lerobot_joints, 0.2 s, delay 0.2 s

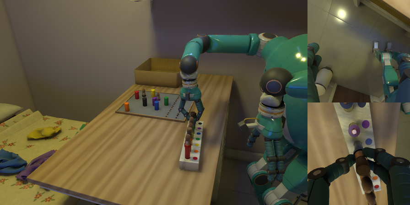R joints 112 35 -79 83 99 -85 -79, 496 20 897, -7 4 -100, -88 48 8, 9, tips 0 -12 143, 12 14 146, -12 14 146. L joints 112 109 -87 125 -75 83 -51, 374 378 955, 0 0 -100, 0 -100 0, 126, tips 0 75 145, 12 -74 147, -12 -74 147. Torso joints 419. Camera 707 899 1411, -5 -90 -44, -100 8 -4
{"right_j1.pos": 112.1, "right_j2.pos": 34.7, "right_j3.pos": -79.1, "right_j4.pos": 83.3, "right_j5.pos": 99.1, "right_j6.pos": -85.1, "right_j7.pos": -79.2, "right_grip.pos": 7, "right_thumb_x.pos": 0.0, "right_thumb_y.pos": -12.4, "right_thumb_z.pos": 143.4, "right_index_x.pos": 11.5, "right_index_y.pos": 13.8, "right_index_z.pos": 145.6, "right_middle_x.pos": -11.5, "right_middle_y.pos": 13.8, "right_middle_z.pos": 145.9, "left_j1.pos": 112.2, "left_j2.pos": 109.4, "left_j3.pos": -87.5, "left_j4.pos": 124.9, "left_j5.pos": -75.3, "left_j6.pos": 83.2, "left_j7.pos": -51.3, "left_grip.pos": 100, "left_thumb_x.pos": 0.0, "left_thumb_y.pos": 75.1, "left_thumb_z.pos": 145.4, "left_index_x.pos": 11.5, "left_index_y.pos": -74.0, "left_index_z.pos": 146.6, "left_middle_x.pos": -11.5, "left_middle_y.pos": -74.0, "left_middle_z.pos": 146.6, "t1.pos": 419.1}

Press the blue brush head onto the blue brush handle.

{"right_j1.pos": 112.2, "right_j2.pos": 34.8, "right_j3.pos": -79.0, "right_j4.pos": 83.5, "right_j5.pos": 99.1, "right_j6.pos": -85.5, "right_j7.pos": -79.0, "right_grip.pos": 15, "right_thumb_x.pos": 0.0, "right_thumb_y.pos": -18.7, "right_thumb_z.pos": 143.5, "right_index_x.pos": 11.5, "right_index_y.pos": 18.9, "right_index_z.pos": 145.6, "right_middle_x.pos": -11.5, "right_middle_y.pos": 19.4, "right_middle_z.pos": 146.0, "left_j1.pos": 112.4, "left_j2.pos": 109.5, "left_j3.pos": -87.3, "left_j4.pos": 125.0, "left_j5.pos": -75.2, "left_j6.pos": 83.3, "left_j7.pos": -51.3, "left_grip.pos": 100, "left_thumb_x.pos": 0.0, "left_thumb_y.pos": 75.1, "left_thumb_z.pos": 145.4, "left_index_x.pos": 11.5, "left_index_y.pos": -74.0, "left_index_z.pos": 146.6, "left_middle_x.pos": -11.5, "left_middle_y.pos": -74.0, "left_middle_z.pos": 146.6, "t1.pos": 418.8}
